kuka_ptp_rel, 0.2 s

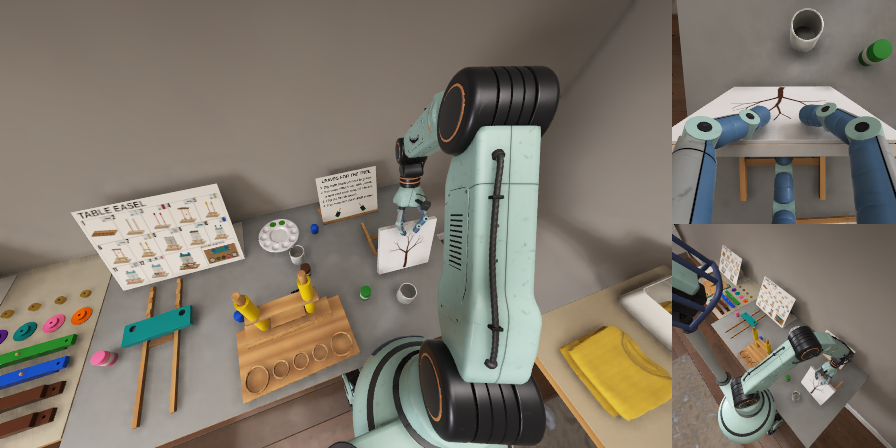R joints 19 38 96 -6 68 -73, 389 -170 963, -45 2 -89, 49 85 -22, 32, tips 0 -23 147, 21 12 147, -21 12 147. Torso joints 318. Base. Head -17 53. Camera 40 188 1562, 58 -18 -79, -30 -96 0

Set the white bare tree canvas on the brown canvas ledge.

PTP_REL {A1 0.18, A2 -0.77, A3 1.15, A4 0.34, A5 -1.71, A6 -0.28}
GRIP(12.5)
SET_thumb({thumb_x 0.0, thumb_y 3.0, thumb_z -0.9})
SET_index({index_x -3.1, index_y -1.7, index_z 0.0})
SET_middle({middle_x 2.9, middle_y -1.3, middle_z -1.8})
